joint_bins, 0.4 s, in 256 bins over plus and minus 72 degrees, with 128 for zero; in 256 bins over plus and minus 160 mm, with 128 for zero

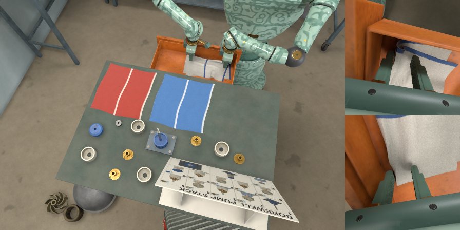R joints 104 78 -124 140 -142 81 -46, 326 -308 730, 0 0 -100, 100 0 0, 30. L joints 77 -8 -94 97 101 -115 54, 328 -115 723, 0 1 -100, 100 0 0, 30. Torso joints 197. Base. Camera 1151 -176 1821, -38 -13 -92, -24 97 -3

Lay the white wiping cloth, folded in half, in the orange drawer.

129 128 128 128 129 129 127 69 129 129 129 129 129 128 128 69 128 128 128 128
